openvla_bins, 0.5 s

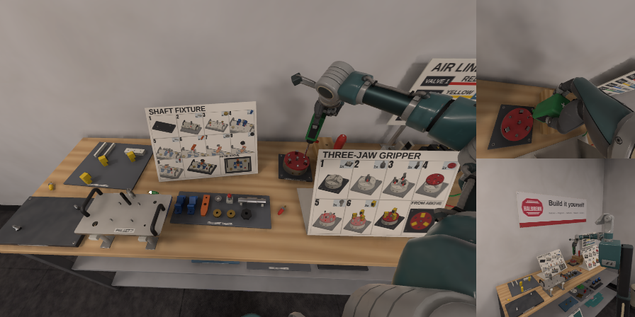R 285 -133 694, 0 68 74, 53 -62 58, 36, tips 14 20 124, 24 70 125, 7 71 125, -10 43 56, -22 42 51. Base. Head -20 47. Camera 663, 0 -68 -73

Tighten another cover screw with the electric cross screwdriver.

128 126 126 127 120 119 54 128 128 128 128 128 128 128 129 129 128 128 128 128 128 128 128 128 128 128 128
